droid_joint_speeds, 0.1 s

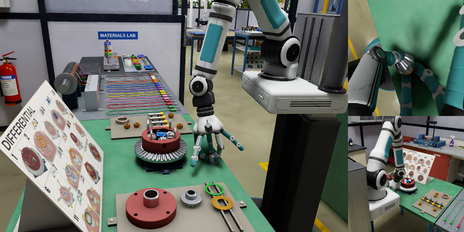R joints -24 32 133 54 26 36, 351 230 14, -17 31 -94, 44 -83 -35, 22, tips 0 -19 147, 107 -35 134, 11 16 147, -11 15 147, -107 -35 134. Torso joints 693. Base. Camera 565 1079 513, -8 -92 -37, -100 8 2

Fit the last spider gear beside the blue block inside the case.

[0.00, -0.06, 0.01, -0.07, 0.03, 0.08, 0.96, 0.000, 0.000, 0.000, -0.030, 0.009, 0.024, 0.000, 0.000, 0.000, 0.000, 0.000, 0.000, 0.018, 0.006, 0.014, 0.000, 0.000, 0.000, 0.00]
